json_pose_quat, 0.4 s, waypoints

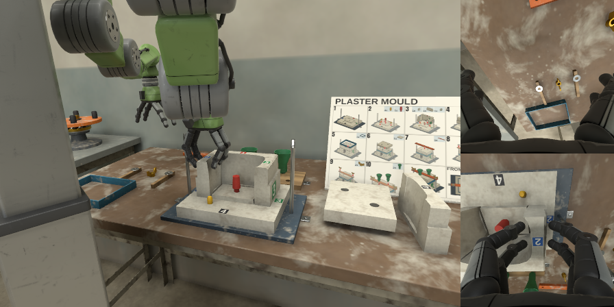R 266 77 131, 0 -1 -100, -51 86 -1, 37, tips 18 -27 146, 18 26 146, -18 27 146, -18 -26 146. L 314 517 166, 0 0 -100, 18 -98 0, 126, tips 18 98 129, 18 -99 131, -18 -98 132, -18 98 131. Base. Camera -123 -538 371, 58 76 -29, 79 -61 -4
{"right": {"position": [0.266, 0.077, 0.131], "rotation": [0.001, -0.262, 0.965, -0.005], "gripper": 0.037, "thumb": [0.018, -0.027, 0.146], "index": [0.018, 0.026, 0.146], "middle": [-0.018, 0.027, 0.146], "ring": [-0.018, -0.026, 0.146]}, "left": {"position": [0.314, 0.517, 0.166], "rotation": [0.002, 0.996, 0.092, -0.001], "gripper": 0.126, "thumb": [0.018, 0.098, 0.129], "index": [0.018, -0.099, 0.131], "middle": [-0.018, -0.098, 0.132], "ring": [-0.018, 0.098, 0.131]}, "base": [0.000, 0.000, 0.000]}

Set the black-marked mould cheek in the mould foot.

{"right": {"position": [0.275, 0.070, 0.162], "rotation": [-0.001, -0.266, 0.964, -0.005], "gripper": 0.043, "thumb": [0.018, -0.030, 0.146], "index": [0.018, 0.029, 0.146], "middle": [-0.018, 0.030, 0.146], "ring": [-0.018, -0.029, 0.146]}, "left": {"index": [0.018, -0.100, 0.130], "middle": [-0.018, -0.099, 0.130]}}
